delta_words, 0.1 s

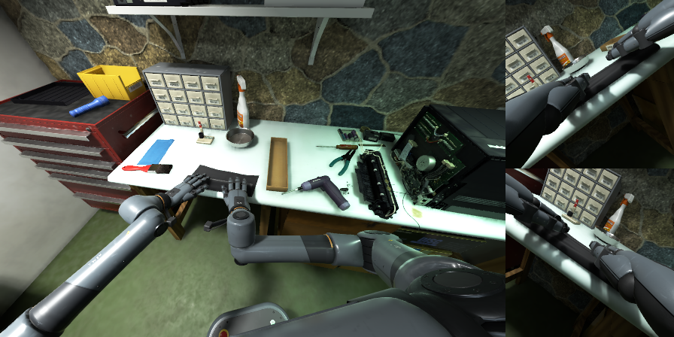R -78 567 355, -17 94 31, 1 -31 95, 28, tips 58 103 74, 33 142 97, 6 153 102, -22 144 97. L -223 570 377, 25 94 23, -34 31 -89, 28, tips 57 -103 74, 33 -143 96, 6 -153 102, -22 -144 97. Base. Head -11 46. Camera 1355, 0 72 70, 100 0 0

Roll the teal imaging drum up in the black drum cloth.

R left 1 down 8 away 3 tipaway 2 open 1t501500500i500499501m500501499r500500501 L right 1 down 9 away 2 tipaway 2 tipright 1 open 1t501500500i500500500m500500500r500500500
